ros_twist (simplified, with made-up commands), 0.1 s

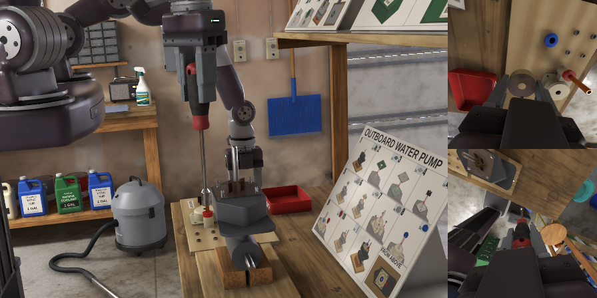R 331 -305 432, -1 0 -100, 58 -82 -1, 32. L 480 227 87, 0 -1 -100, -100 0 0, 56. Base. Camera 267 -1110 533, 12 97 -23, 99 -14 -7

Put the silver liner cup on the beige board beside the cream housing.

right_twist: {linear: {x: 0.000, y: 0.000, z: 0.000}, angular: {x: 0.00, y: 0.00, z: 0.00}}
right_gripper: {position: 0.023}
left_twist: {linear: {x: -0.005, y: 0.007, z: -0.123}, angular: {x: 0.00, y: 0.00, z: 0.00}}
left_gripper: {position: 0.046}
cmd_vel: {linear: {x: 0.000, y: 0.000}, angular: {z: 0.00}}
